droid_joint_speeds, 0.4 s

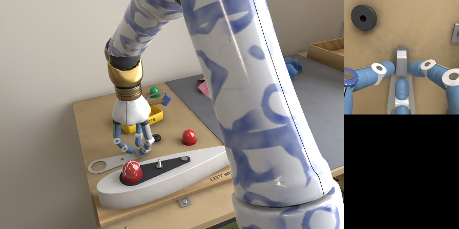R joints -1 28 7 99 -4 53 -140, 526 58 869, 0 0 -100, -87 50 0, 19, tips 0 -19 146, 15 10 146, -13 8 146. Torso joints 445. Base. Camera -39 167 1306, 80 -30 -52, -38 -92 -5

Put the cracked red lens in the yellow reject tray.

[-0.03, -0.33, 0.00, -0.18, 0.06, 0.50, 0.28, 0.72, 0.000, -0.013, 0.001, 0.012, 0.004, 0.001, -0.017, 0.009, 0.001, 0.000, 0.000, 0.000, 0.000]
